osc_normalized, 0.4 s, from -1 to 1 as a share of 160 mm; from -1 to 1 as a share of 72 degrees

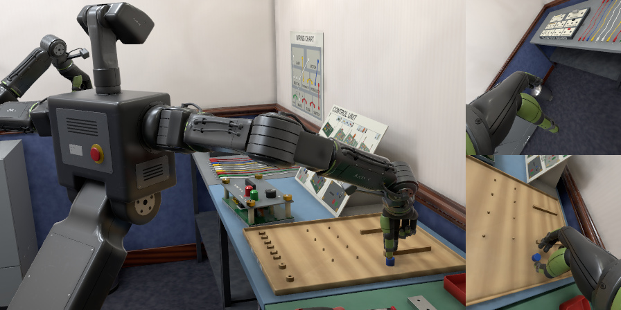R 285 -624 46, -2 1 -100, 95 32 -2, 31, tips 15 24 124, 24 70 126, 6 69 125, -10 40 66, -21 39 59. L 298 499 322, 0 0 -100, -94 -35 0, 96, tips 15 12 123, 21 -106 124, 4 -106 125, -13 -107 122, -28 -104 102. Base. Camera -821 -1066 579, 75 61 -25, 62 -78 -5

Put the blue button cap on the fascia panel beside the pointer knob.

[0.004, 0.000, -0.104, 0.000, 0.000, 0.000, 0.35, 0.000, 0.000, 0.000, 0.000, 0.000, 0.000, 0.000, 0.000, 0.000, 0.000, 0.000, 0.000, 0.000, 0.000, 0.000, 0.000, 0.000, 0.000, 0.000, 0.000, 0.000, -1.00, 0.000, 0.000, 0.000, 0.000, 0.000, 0.000, 0.000, 0.000, 0.000, 0.000, 0.000, 0.000, 0.000, 0.000, 0.000, 0.000, 0.000, 0.000]
